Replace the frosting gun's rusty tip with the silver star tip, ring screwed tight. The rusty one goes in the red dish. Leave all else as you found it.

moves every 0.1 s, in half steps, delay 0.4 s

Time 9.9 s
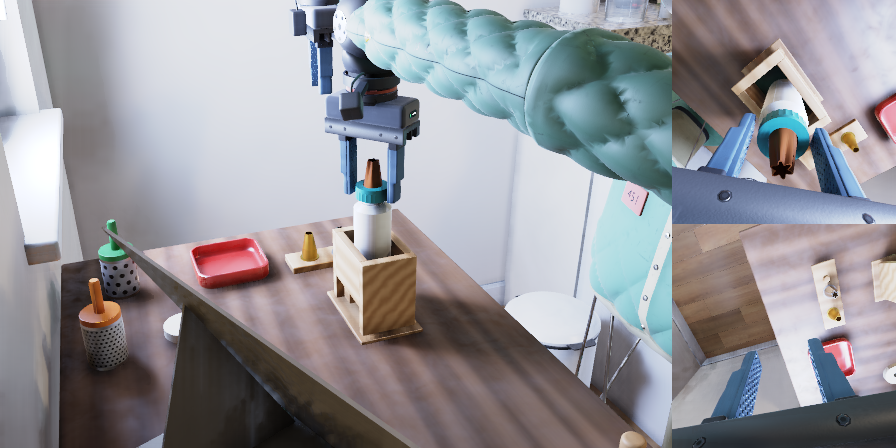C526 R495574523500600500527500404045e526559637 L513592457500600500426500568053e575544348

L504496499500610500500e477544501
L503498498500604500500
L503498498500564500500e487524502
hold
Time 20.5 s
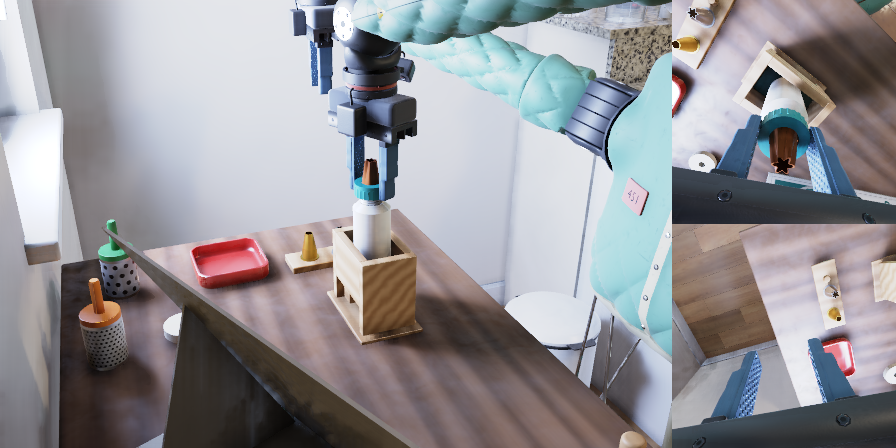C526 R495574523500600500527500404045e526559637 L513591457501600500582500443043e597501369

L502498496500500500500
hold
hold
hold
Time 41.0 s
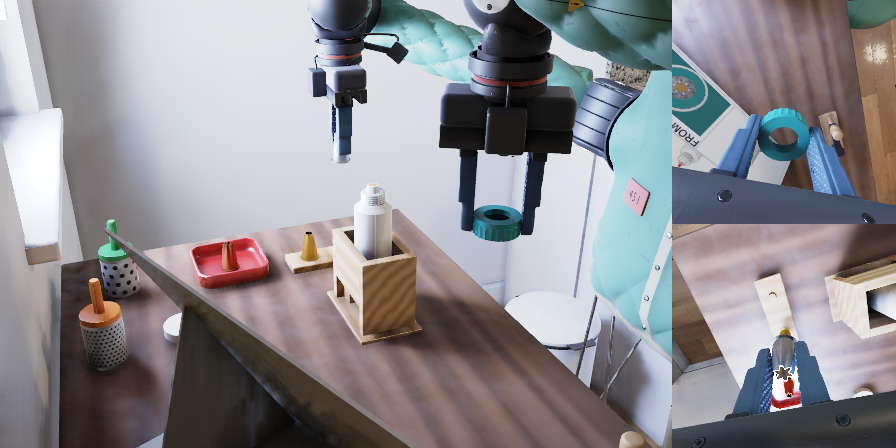C526 R504585492500600500528500404021e513553613 L540575395500600500598500480043e641535321

R530504409e478486408
R524504425e483494422
R516502450
R509498477
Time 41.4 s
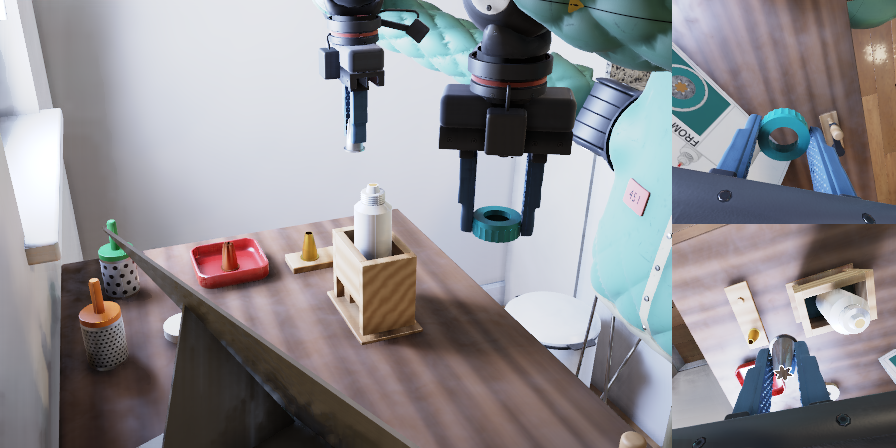C526 R509579472500600501528501404021e508546593 L540575395500600500598500480043e641535321

hold
hold
R502498503
hold
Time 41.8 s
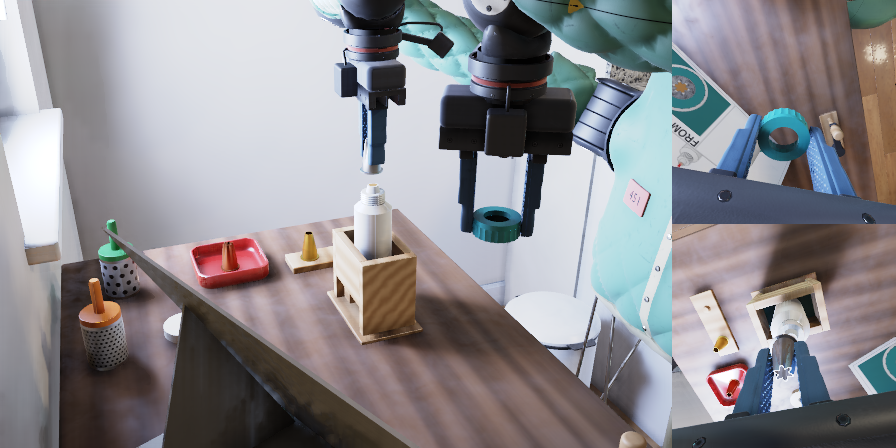C526 R514581457500600501528501404021e506544581 L540575395500600500598500480043e641535321

hold
hold
R502498503
hold
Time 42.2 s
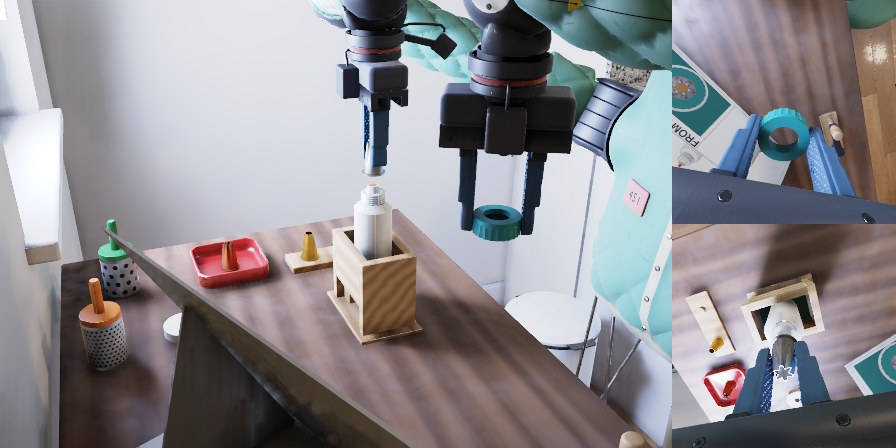C526 R514580457500600500528501404021e506544581 L540575395500600500598500480043e641535321

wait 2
R501512504
R501526504
R499528503
R499522503500500500519
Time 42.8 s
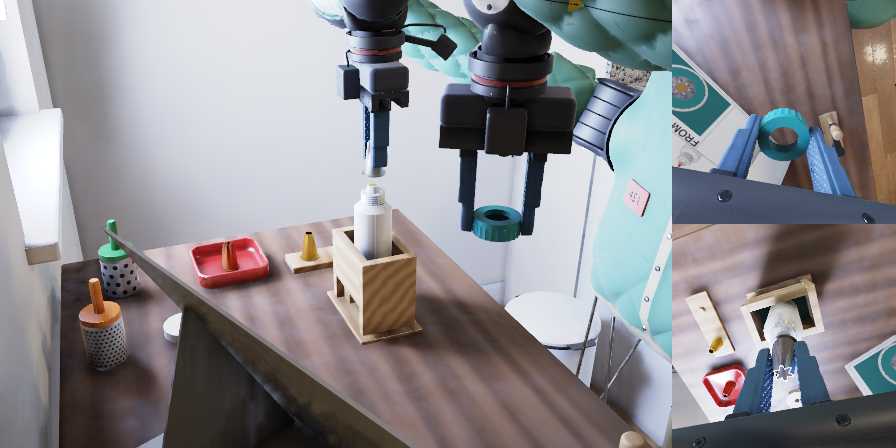C526 R514581457500600501528501404021e506544581 L540575395500600500598500480043e641535321

R502512503
hold
hold
hold
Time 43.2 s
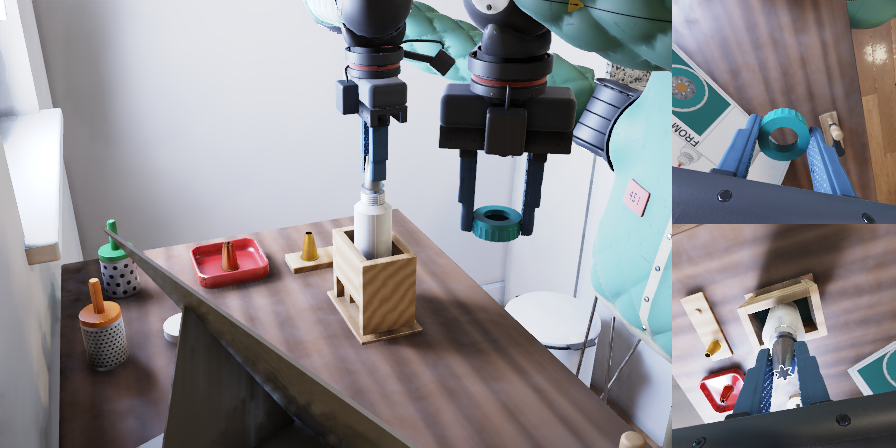C526 R513586457500600501528501404022e505547582 L540575395500600500598500480043e641535321

hold
R499474503
R500450507
R498436526e512478514
R491436550498500501505e516484537 L502496506
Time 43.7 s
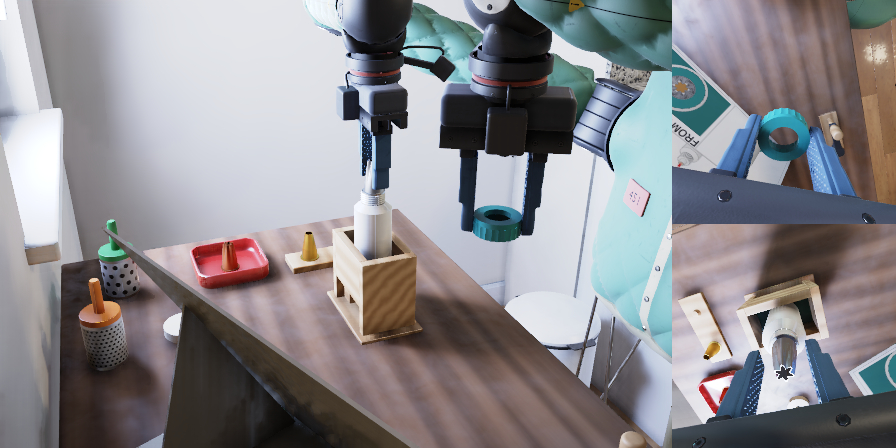C526 R514587457500600501528501404040e505547582 L540575395500600500598500480043e641535321

R481458578e514504563 L494498526
R474484600500500500508e513522583 L481498547
R472500604e515530585 L471498571
R474502603500500500504e519532584 L465500587
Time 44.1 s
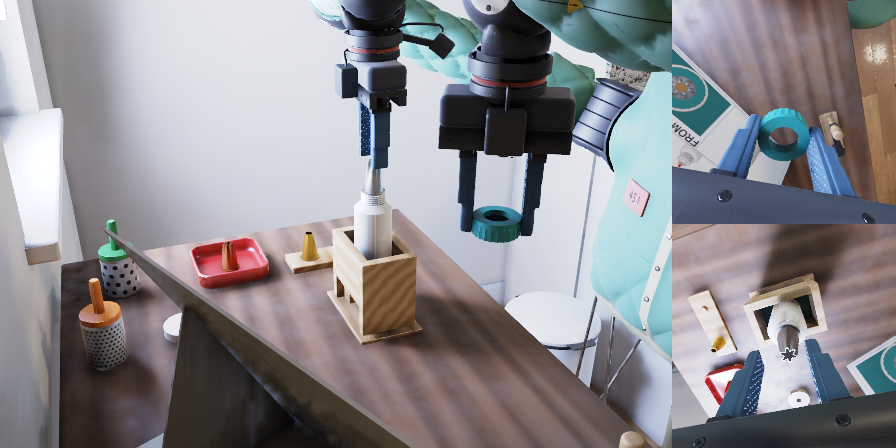C526 R513577460500600501528501404040e508543586 L540575395500600500598500480043e640535321

R475500605e523532583 L463502594
R476498606502500499503e526534584 L460500598
R476498606e529534582 L460500598
R477500604500500500503e532536578 L462500597
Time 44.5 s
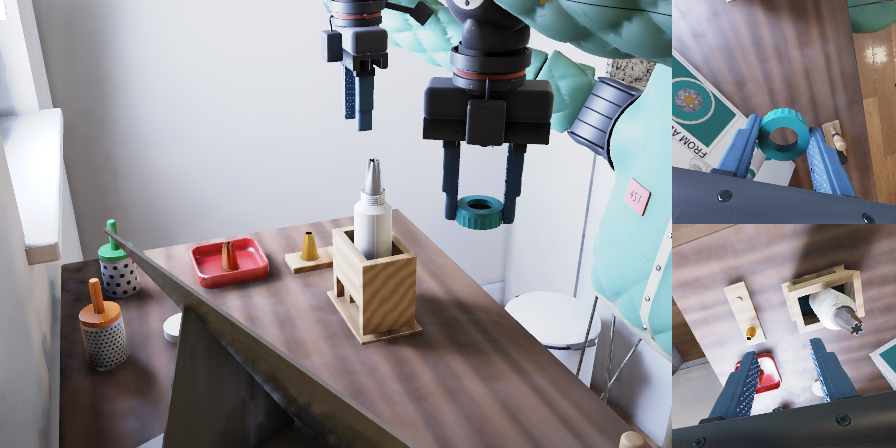C526 R508574478500600500528500404048e511546602 L536575404500600500598500480043e634530325

R475500602e533536577 L460502598501500502500
R475500597e533536569 L459502596
R481498581e529528553 L461500595
R488498557 L463500591
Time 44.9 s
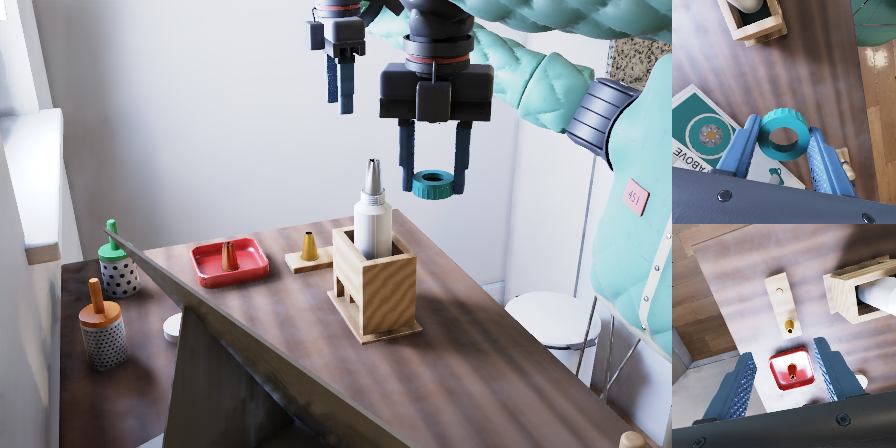C526 R501574504500600500528500404058e520554626 L526576427500600500598499480043e614517341

R496496527 L471500571
R501496504 L481500547
L493498522
hold
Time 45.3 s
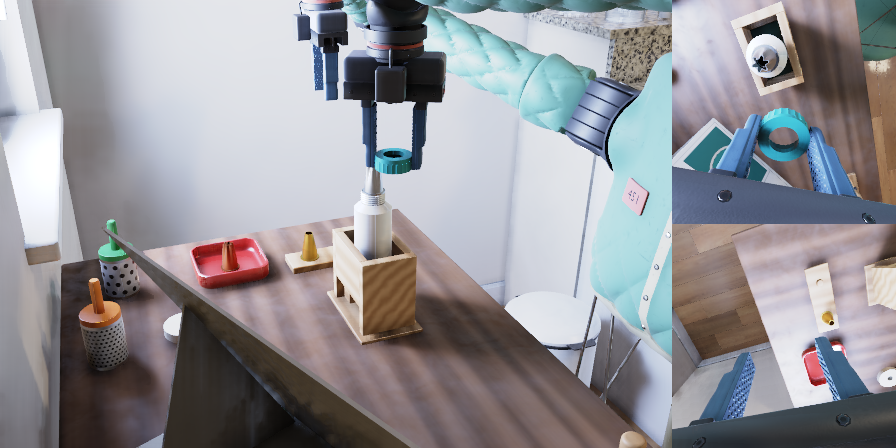C526 R496575523500600499528499404058e527560639 L517577448500600500598500480043e599511355

hold
hold
hold
L502498499
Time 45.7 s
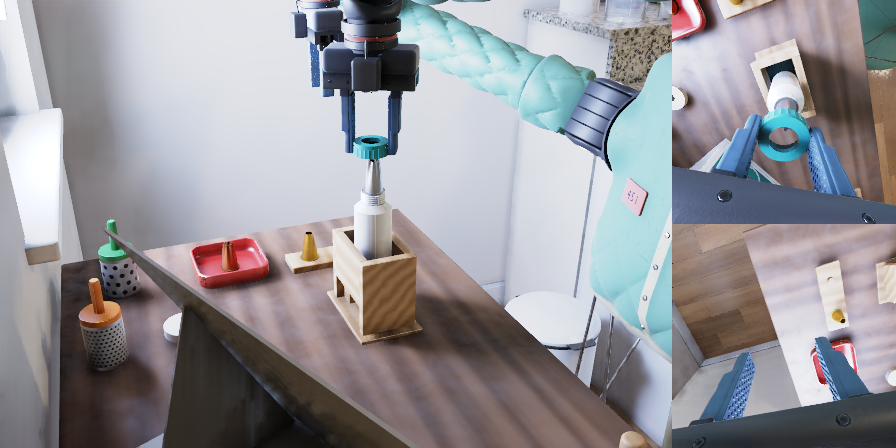C526 R495575525500600500528500404058e527560639 L513577457500600500598500480043e594510360

L502498496
R504496495
R504496495
hold
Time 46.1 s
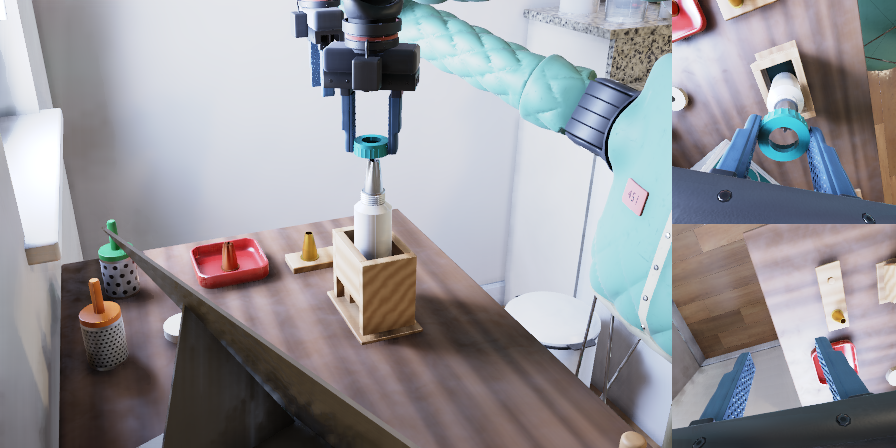C526 R495575525500600500528500404058e528560640 L513577457500600500598500480043e594510360

hold
L504514499500488500500e491498508
L504530499500478500500
L504538499500474500500
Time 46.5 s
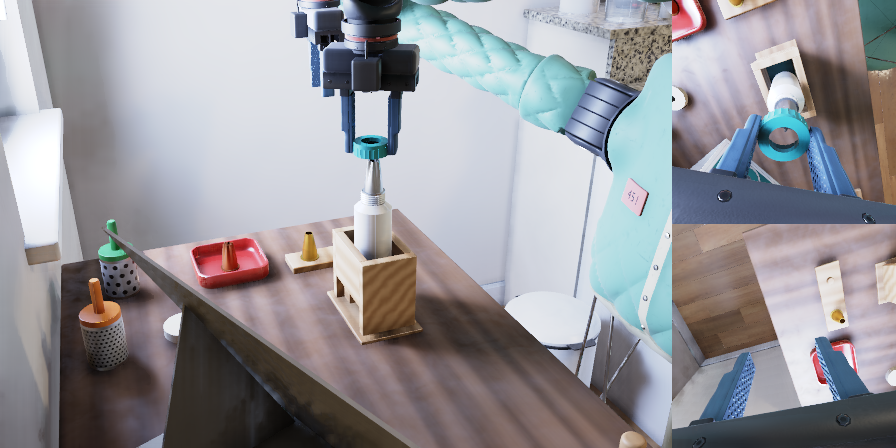C526 R495575525500600500528500404058e527560639 L513577457500600500598500480043e594510360

L504542499500474500500
L504536499501480502500
L503524498501486502500
L503508498
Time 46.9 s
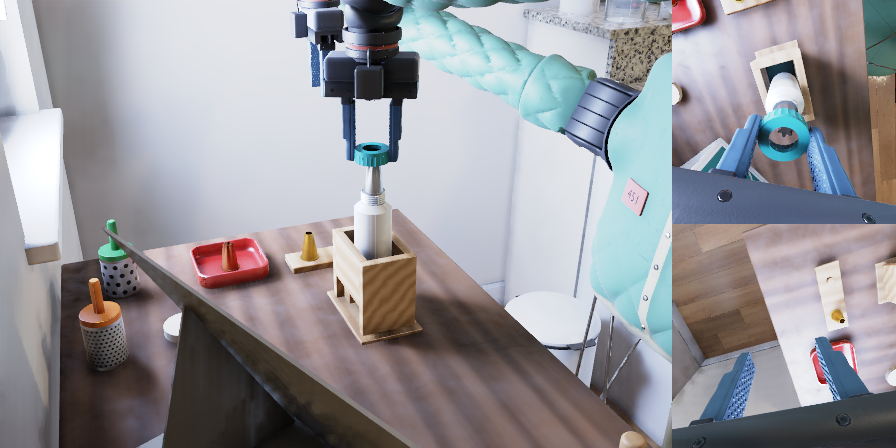C526 R495575525500600500528500404058e527560639 L513582457500600500600500490043e594509361

hold
L502498499
L502498499
L502498499497500499500
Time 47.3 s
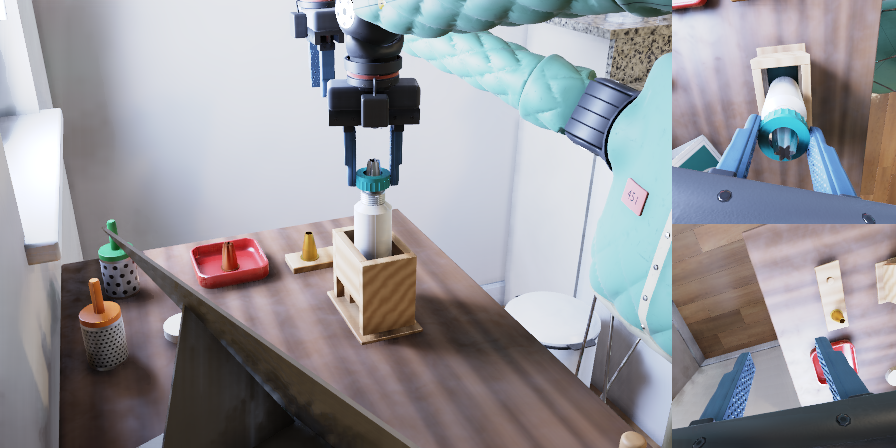C526 R495575525500600500528500404058e527560639 L513589457500600500600500503043e593509361

L503500501490500500500e485488527
L504500502486500500500
L504502502488500501500
L503502498
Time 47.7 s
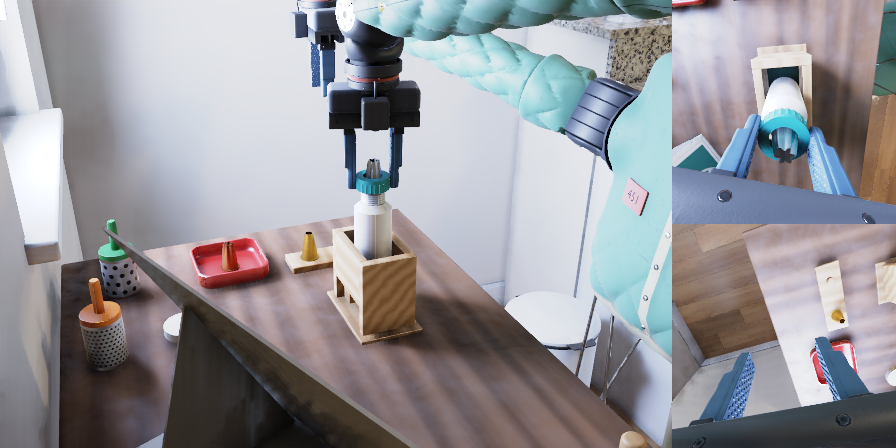C526 R495575525500600500528500404058e527560639 L513589457500600500600500504043e593509362

L502504496
L502504496502500499500
L503502498509500499500
L503500498516500501500
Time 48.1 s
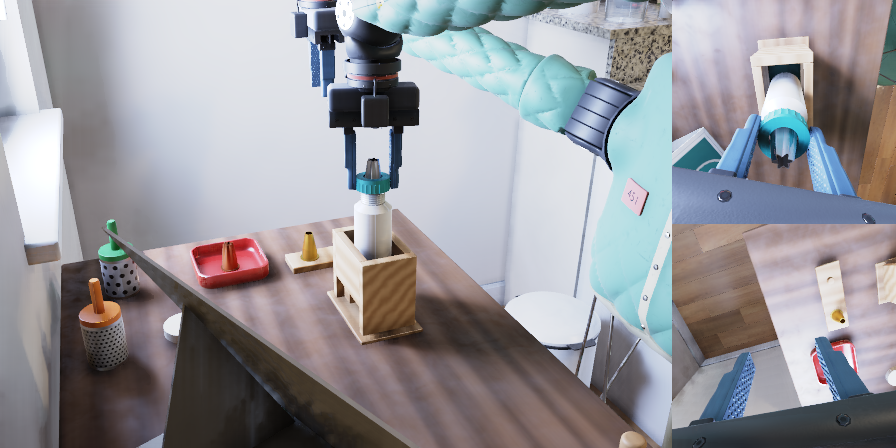C526 R495575525500600500528500404058e527560639 L513590458500600492600500504043e592506366

L503500498513500501500
hold
L503502501
hold
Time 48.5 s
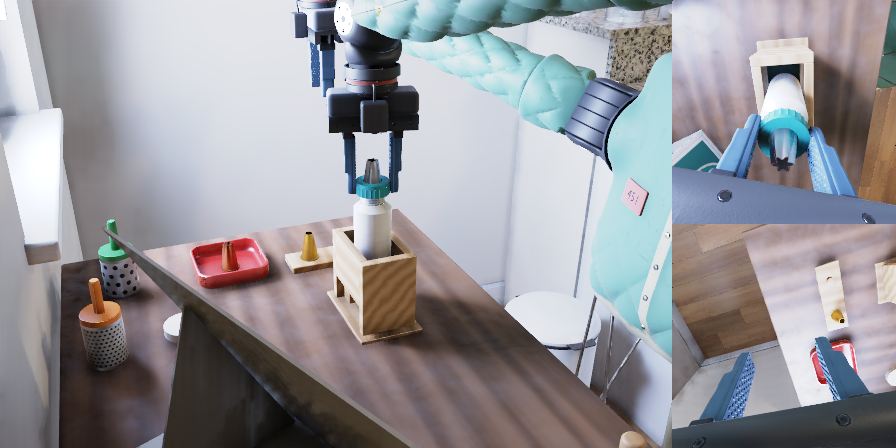C526 R495575525500600500528500404058e527560639 L513591457500600498600500504043e592509363

hold
L503502498500546500500e477528487
L503502498500592500500
L503502498500610500500e460562470
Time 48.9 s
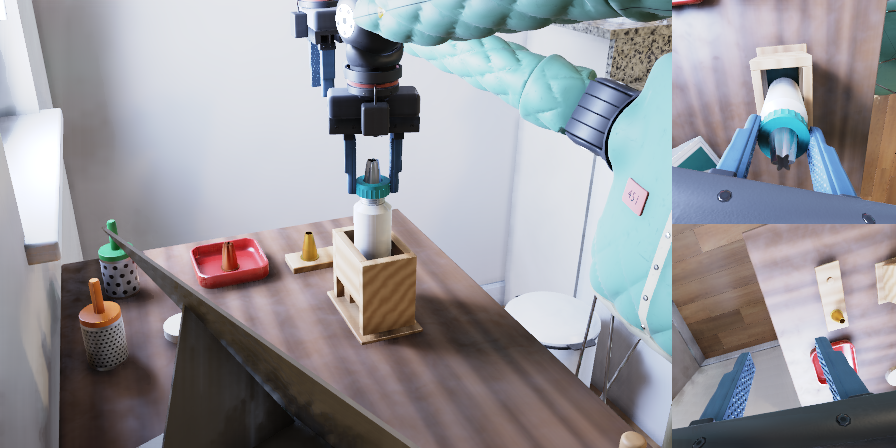C526 R495575525500600500528500404058e527560639 L513591457500600500600500504043e592510362

L503502498500612500500e463560474
L502502499500612500500
L502502499500612500500e464560479
L502500499500614500500
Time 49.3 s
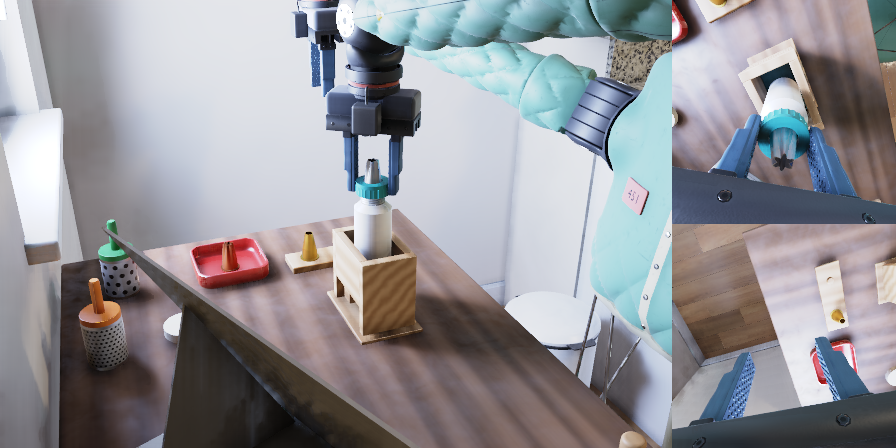C526 R495575525500600500528500404058e527560639 L513591457500600500588500452043e588517357

L502500499500612500500e467554487
L502500499500610500500
L502500499500610500500e469552490
L502502499500610500500
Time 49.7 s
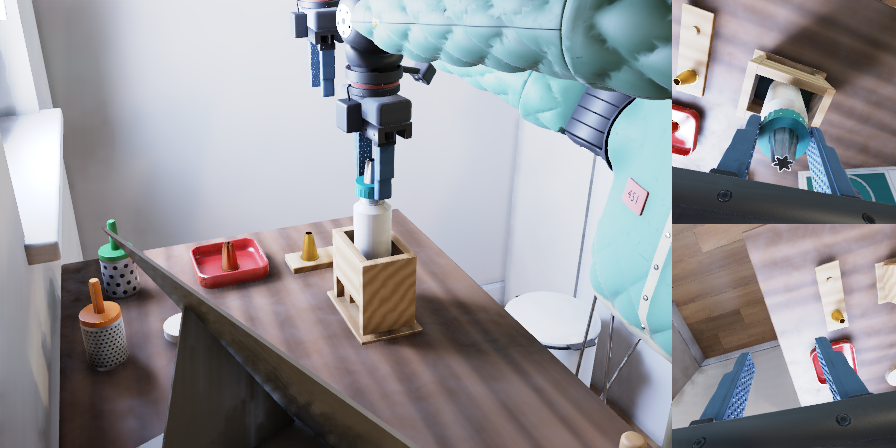C526 R495575525500600500528500404058e527560639 L513591457500600500522500403043e583529352

L502502499500614500500e471552493
L502500499500614500500
L502500499500612500500e472550495
L502500499500612500500
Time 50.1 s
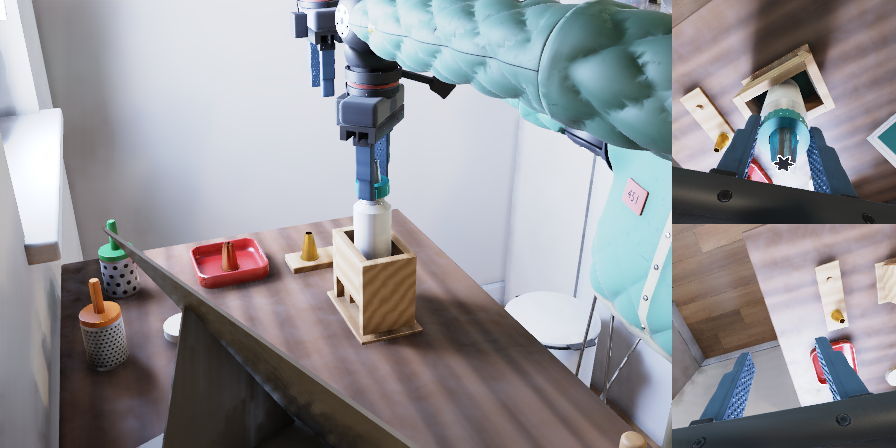C526 R495575525500600500528500404058e527560639 L513591457500600500444500417043e578538349

L503500501501612502500e474546498
L503500501501612502500
L503500501500612500500e476546500
L503500501500610500500
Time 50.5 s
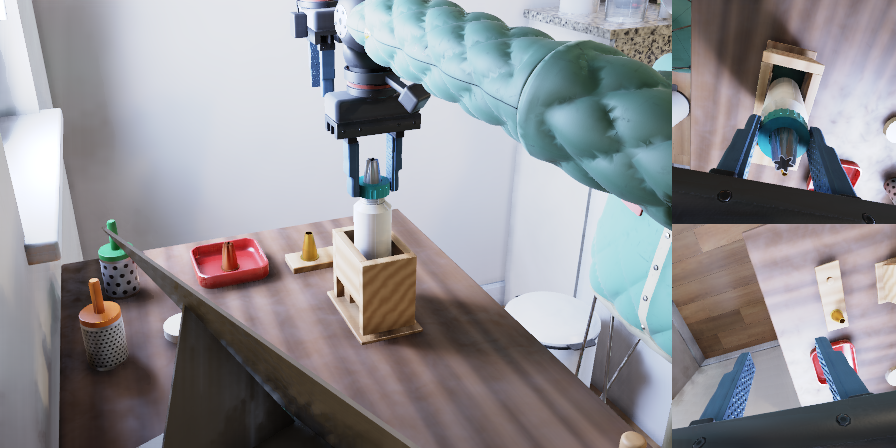C526 R495575525500600500528500404058e527560639 L513591457500600500403500477043e574545348

L503500501501610502500e478546500
L503502498501610502500
L503500498500612500500e480544502
L503500501500610500500
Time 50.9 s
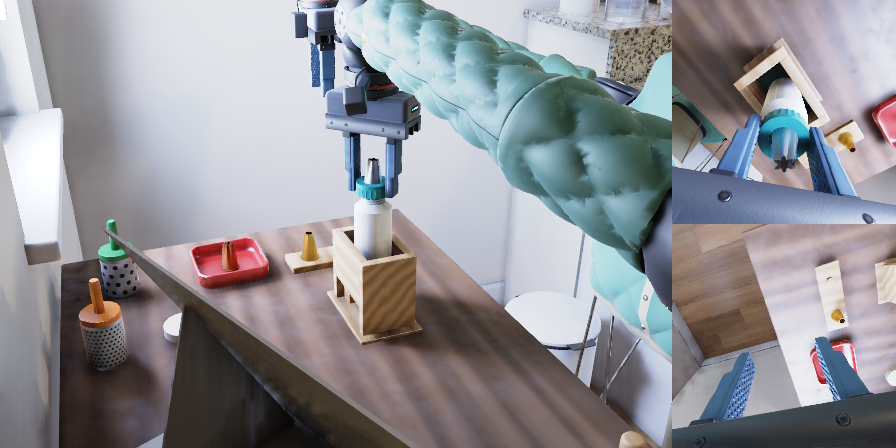C526 R495575525500600500528500404058e527560640 L513591457500600500424500565043e569556347

L503500501500604500510e482540502
L503500498500564500500
L503500498501524502500
hold
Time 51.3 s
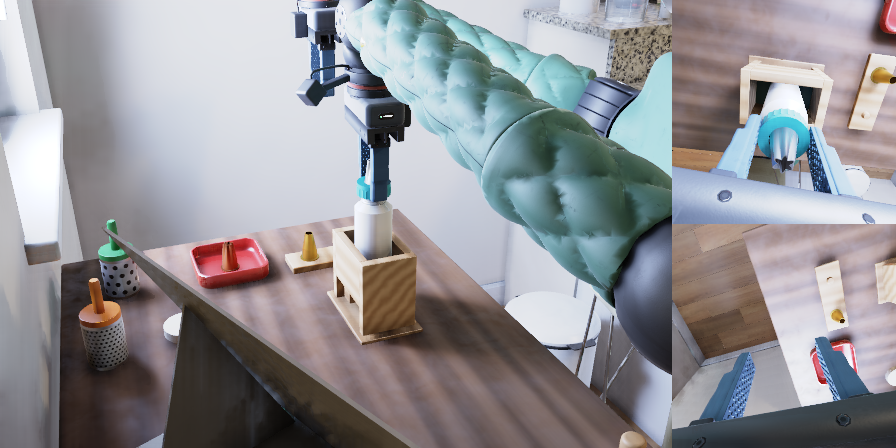C526 R495575525500600500528500404058e527560640 L513591457500600500497500600043e566564347

L502498499500492500500
L502498499500452500500
L503498501500412500500e507478500
L504496499500394500500
